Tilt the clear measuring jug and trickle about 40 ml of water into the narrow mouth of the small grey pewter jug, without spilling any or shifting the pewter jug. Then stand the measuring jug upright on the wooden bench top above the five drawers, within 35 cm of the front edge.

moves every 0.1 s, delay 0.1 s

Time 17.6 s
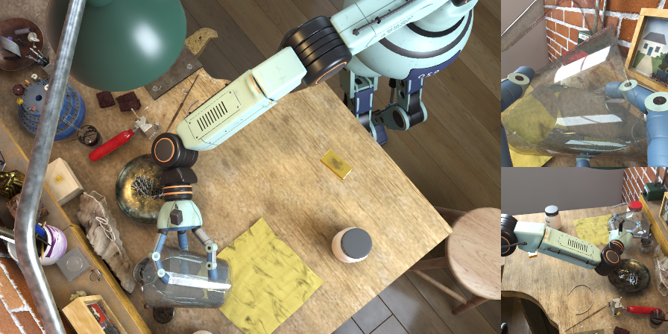C577 R469739251509512401409542497098t500432646i529518646m439533647e533700353

Rt498538498
Rt498538498
Rt498538498
Rt498538498
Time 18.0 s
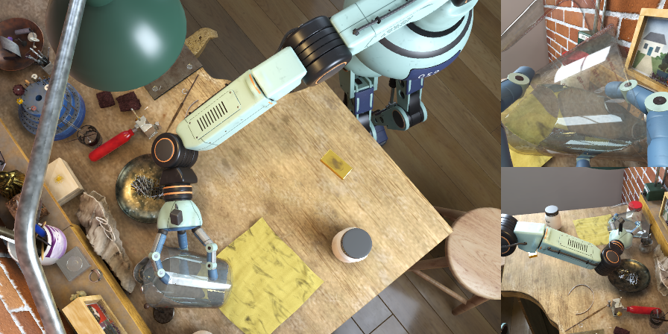C577 R469739251509512401409542497098t500432646i529518646m439533647e533700353

Rt498538498
Rt498538498
Rt498538498
Rt498538498
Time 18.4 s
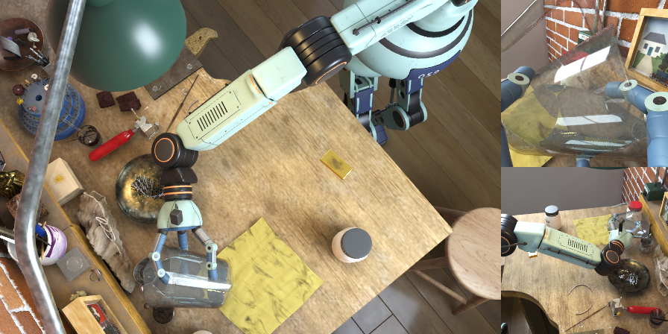C577 R469739251509512401409542497098t500432646i529518646m439533647e533700353

Rt498538498
Rt498538498
Rt498538498
R500499500t498538498
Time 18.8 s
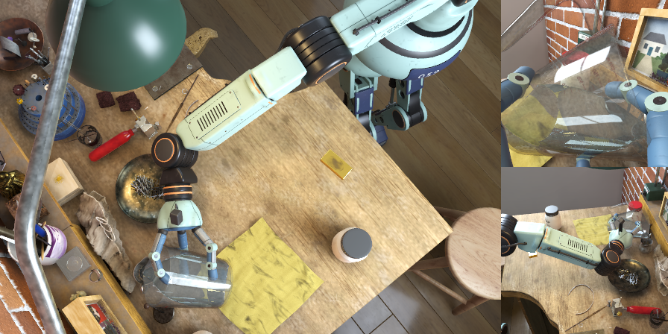C577 R469739251509512401409542497098t500432646i529518646m439533647e533700353

Rt498538498
Rt498538498
Rt498538498
Rt498538498
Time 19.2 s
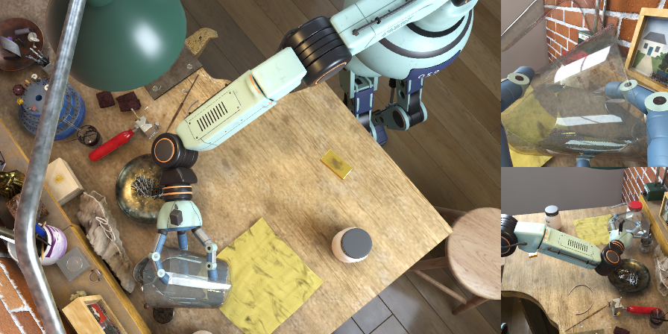C577 R468739251509512401409542497098t500432646i529518646m439533647e533700353

Rt498538498
Rt498538498
Rt498538498
R500498501500500501500t498538498
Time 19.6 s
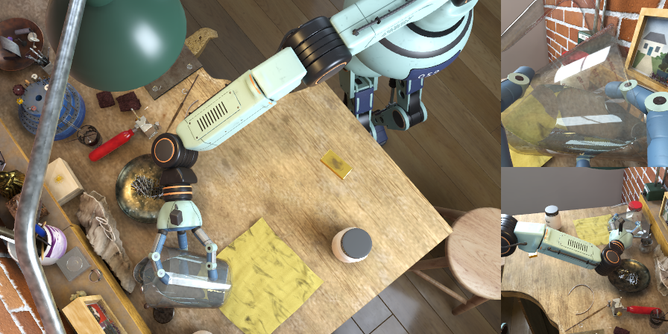C577 R468739251509512401409542497098t500432646i529518646m439533647e533700353

R501497501500500502500t498538498
R501497500500500503500t498538498
R502497500500500505500t498538498
R502497500501500507500t498538498
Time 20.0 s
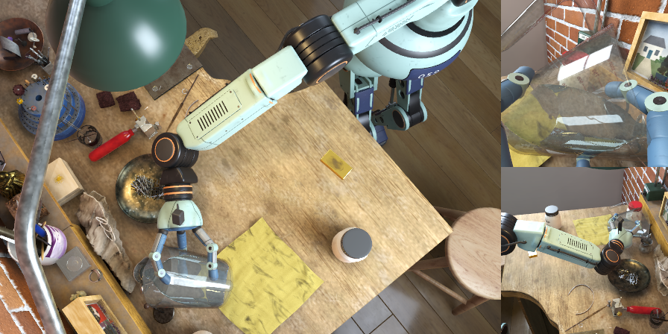C577 R469738251508512401408538497098t500432646i529518646m439533647e534698353

R502496500501500508500t498538498
R502495500501500508500t498538498
R502496501501500508500t498538498
R502496501501500508500t498538498
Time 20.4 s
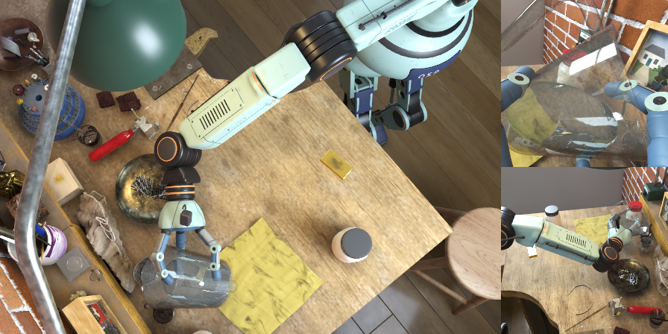C577 R469737251506515401404526498098t500432646i529518646m439533647e535694353

R501497500501500506500t498538498
R501498500500500503500t498538498
R501498500500500502500t498538498
Rt498537498
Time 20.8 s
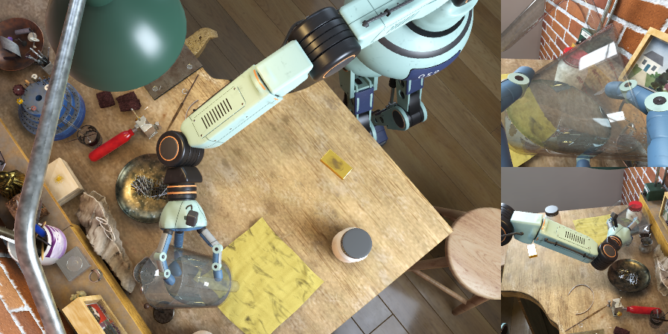C577 R470737251505516401402518498098t500432646i529518646m439532647e535691352

Rt498537498
Rt498538498
Rt498538498i498498500
Rt498538498
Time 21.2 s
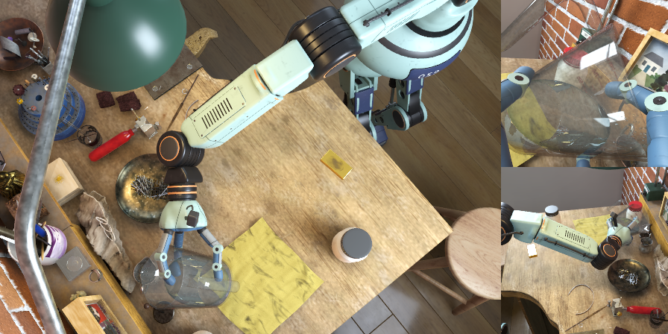C577 R470737251505517402402517498098t500432646i529518646m439532647e536690352

Rt498537498
Rt498537498
Rt498538498
Rt498538498
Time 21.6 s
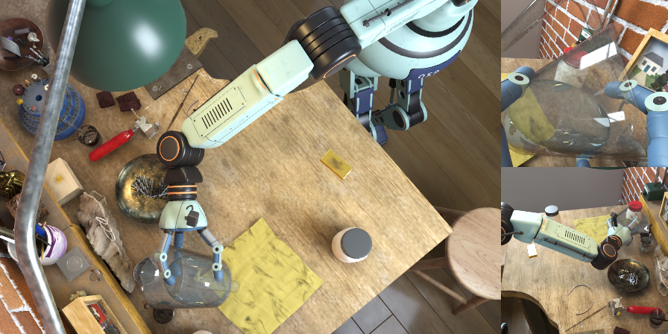C577 R470737251505517402402517498098t500432646i529518646m439532647e536690352

R500499501499500498500t498538498
R500499501499500497500t498537498
R499500500499500496500t498537498
R499500500499500495500t498538498
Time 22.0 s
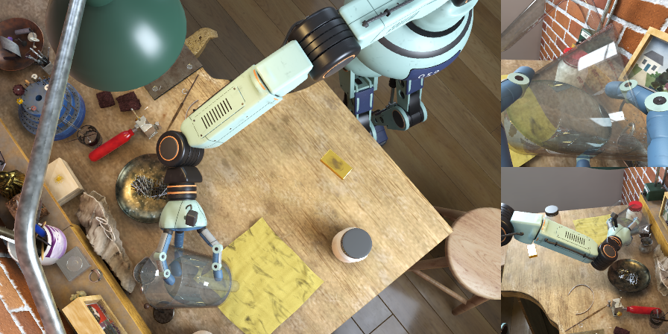C577 R470737251505516401402520498098t500432646i529518646m439532647e535691352

R500501501499500494500t498538498
R500501501499500493500t498537498
R499501501499500493500t498537498
R499501501499500493500t498537498
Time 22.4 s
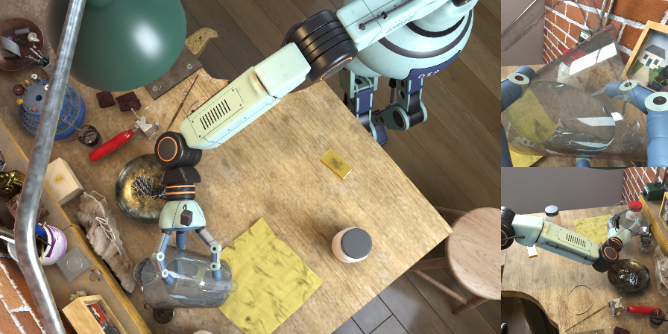C577 R469738251507514401404529498098t500432646i529518646m439532647e535694353

R499500500499500494500t498538498
R499501500499500494500t498538498
R499501500499500495500t498538498
R499500501499500496500t498537498
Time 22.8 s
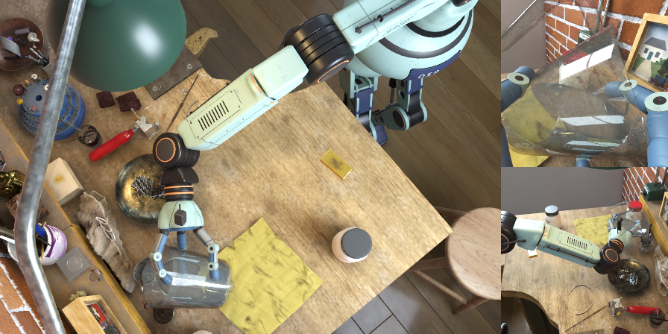C577 R469738251508513401407537497098t500432646i529518646m439533647e534697353

R499500501499500497500t498538498
R500500501500500497500t498538498
R500499500500500497500t498538498
Rt498538498
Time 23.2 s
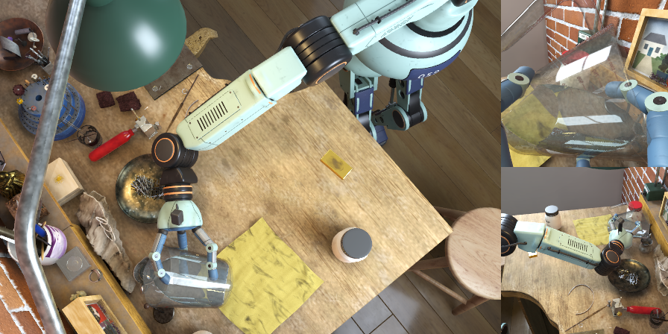C577 R469739251509512401409541497098t500432646i529518646m439533647e533699353

R500499500499500498500t498538498
Rt498538497
R500499501500500499500t498538498
R500499501500500499500t498538498
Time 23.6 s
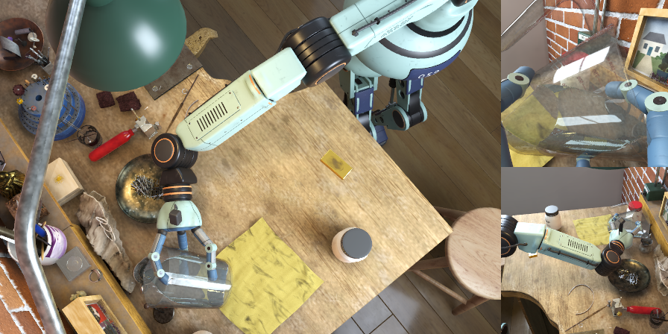C577 R468739251509511401410543497098t500432646i529518646m439533647e533700353

Rt498538497
Rt498538497
R500499500500500499500t498538497
Rt498537498
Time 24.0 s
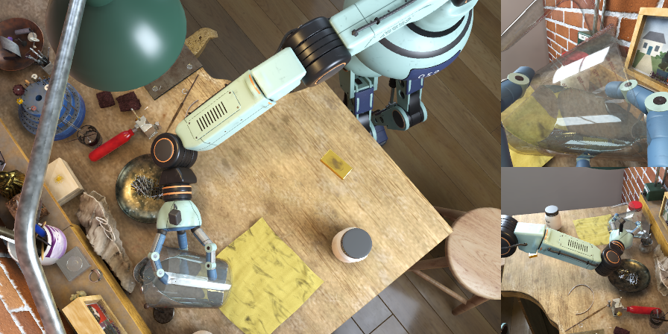C577 R468739251509511401410544497098t500433646i529518646m439533647e533701353

Rt498537498
Rt498537498
Rt498538497
Rt498538497
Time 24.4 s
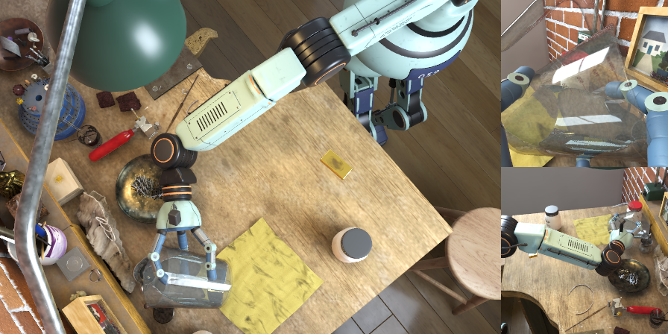C577 R468739251509512401410544497098t500432646i529518646m439533647e533701353

Rt498537497
R501498501500500501500t498537498
R501498501500500503500t498537498
R501497500500500505500t498537497
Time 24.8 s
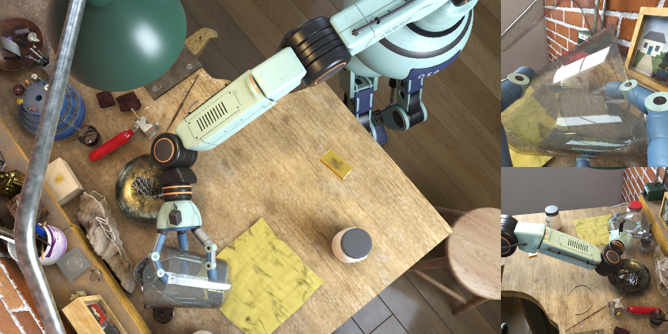C577 R468739251509512401410543497098t500433646i529518646m439533647e533700353

R502496500500500506500t498537497
R502496500501500507500t498537497
R503495500501500508500t498537497
R504493500501500509500t498537498
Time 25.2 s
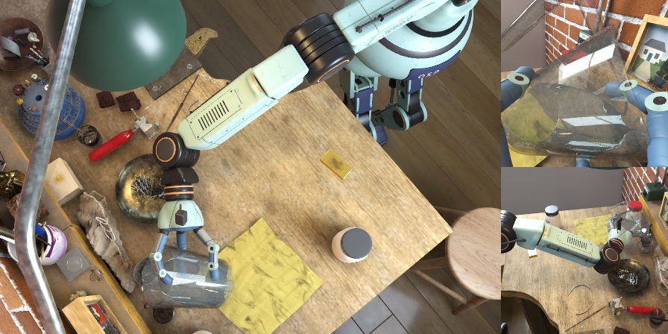C577 R469738251507514401406533498098t500433646i529518646m439533647e534697353

R506490501501500510500t498537498m539462492
R510486502501500511500t498537498
R515483505502500512500t498537498
R519483509502499512500t498537497
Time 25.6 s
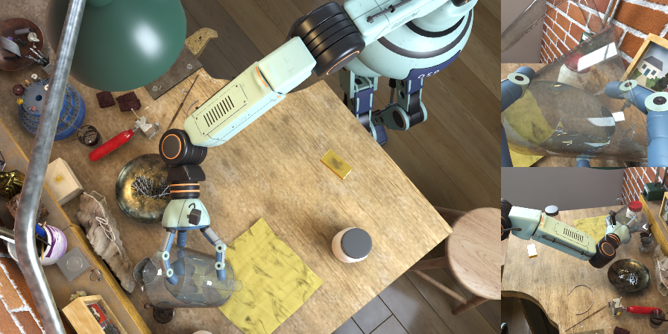C577 R472733251504516401401517498098t500433646i529518646m439533647e536687352

R524485513502499513500t498537498
R528488519502500514500t498537498
R532490525501500514500t498537498
R536493530501499513500t498537498
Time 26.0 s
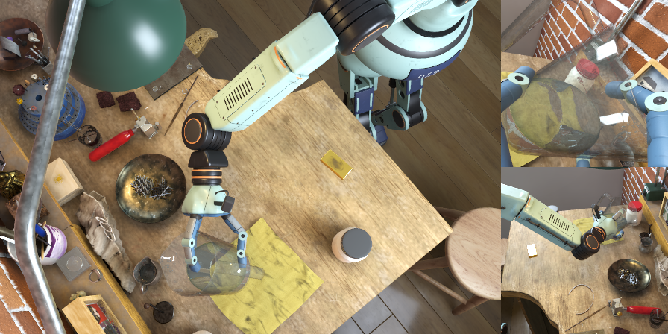C577 R483728258500519402400495499098t500432646i529518646m439533647e544667353

R537496534502499513500t498537498
R537499536502499513500t498537498
R537501537502499511500t498537498
R536504537501499510500t498537498
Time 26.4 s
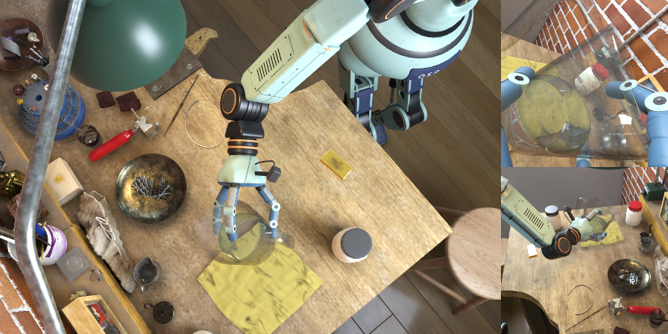C577 R499727273496521402403475498098t500432646i529518646m439532647e553650358

R535506537501499510500t498537498
R535508537501499510500t498537498
R534509536501499510500t498537498
R531511533501499509500t498537498
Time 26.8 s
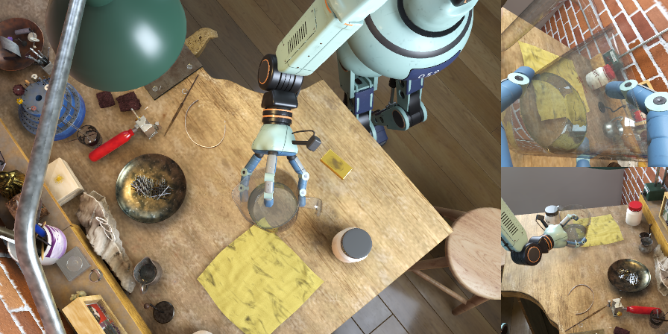C577 R514730290493522403409460498098t500432646i529518646m439532647e558641363

R527514529501499508500t498537497
R520516522501499506500t498537497
R513516515500499503500t498537498m540462491
R507513508t498537498m541462491
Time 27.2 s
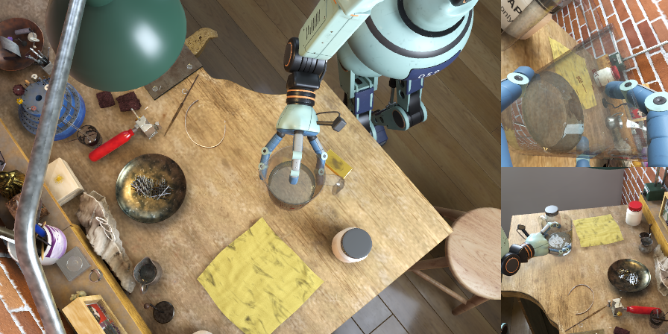C577 R524737301490523403414450497098t500432646i529518646m439532647e558639365

R502510503t498538498
R500507501t498538498m540462491
R500503501500500500500t498538498
Rt498538498
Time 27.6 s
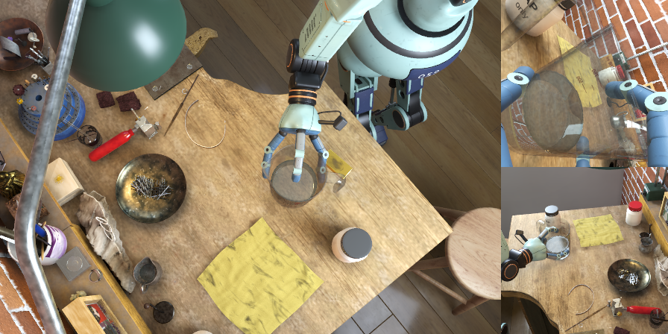C577 R525741303491523403414449496098t500432646i529518646m439532647e555643364

R500500500t498538498
Rt498538498
Rt498538498
Rt499522501i499499500m528480499
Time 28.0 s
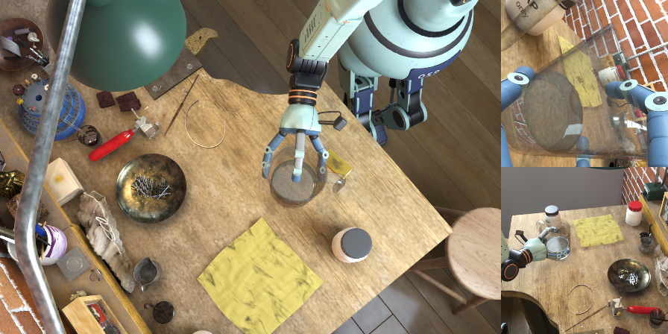C577 R525741303491523403414449496098t500432646i530518646m439532647e555643364

Rt500504501i500499500m504496501
Rt500498500i501501500m498501500
Rt500497499i503502500m496501500
Rt500495499i510506500m494503500
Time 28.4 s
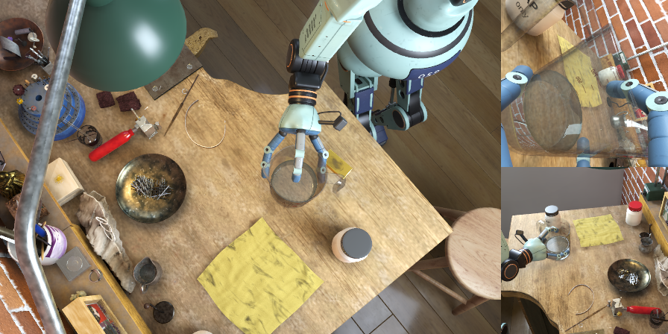C577 R525741303491523403414449496102t500430646i531519646m437534647e555643364

Rt500486499i535520499m490507500
Rt500489501i545525497m493506500
Rt500495502i529516499m497504500
Rt500499501m501501500
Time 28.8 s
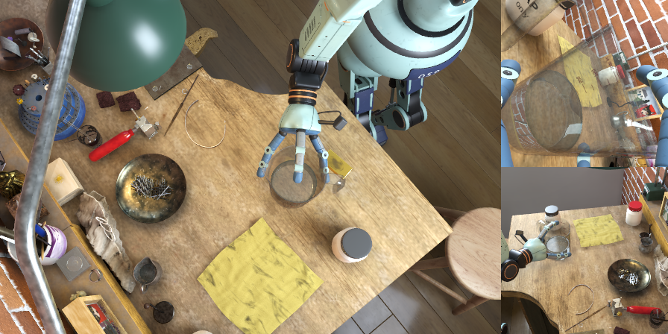C577 R525741303491523403414449496142t500417646i568540646m428541646e555643364

Ri499499501
Rt500501500
Rt500501500
R500499501
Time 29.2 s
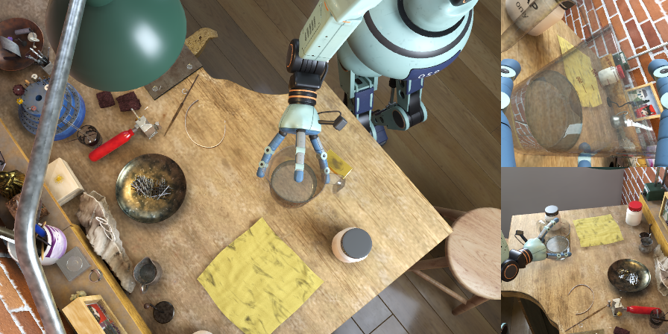C577 R525741303491523403414449496142t500417646i571541646m429541647e555643364

R501496505
R502493510501500500500
R502488515503500500500
R502485518504500500500
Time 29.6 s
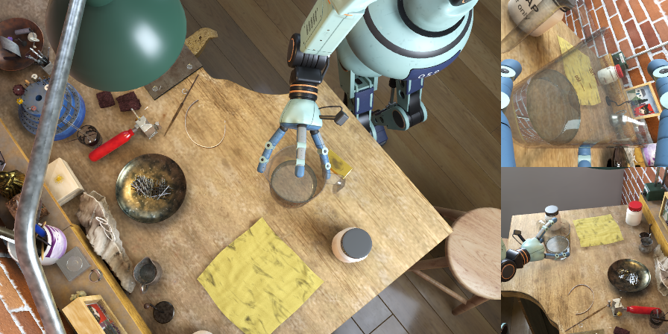C577 R526739306491524403414449496142t500418646i571541646m429541647e555641366

R502483519505500499500
R502480521508500499500
R503474524512499499500
R504472525514499498500
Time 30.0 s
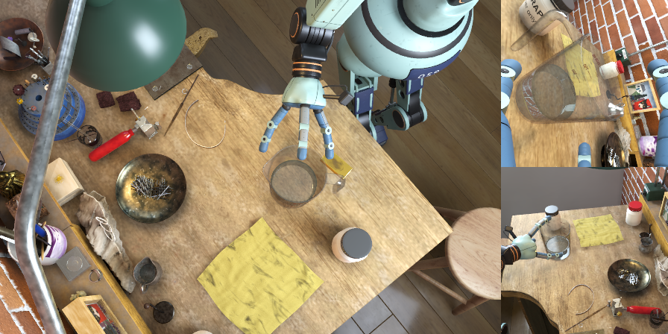C577 R526731315491534406413451491142t500418646i571541646m429541647e564631375

R503475522514500498500
R501481517512500499500
R500487511508500500500
R500493506505500500500
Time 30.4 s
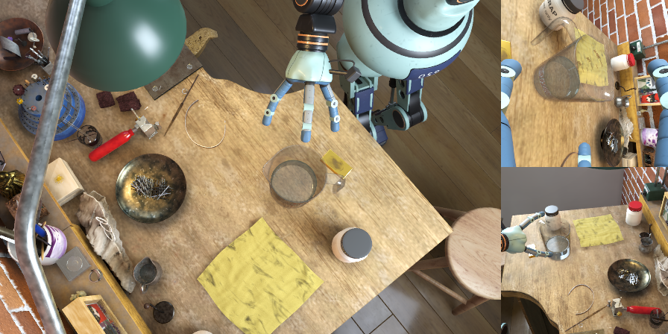C577 R527721324492551414413455482142t500418646i571541646m429541647e582619384

R500497502
hold
hold
hold
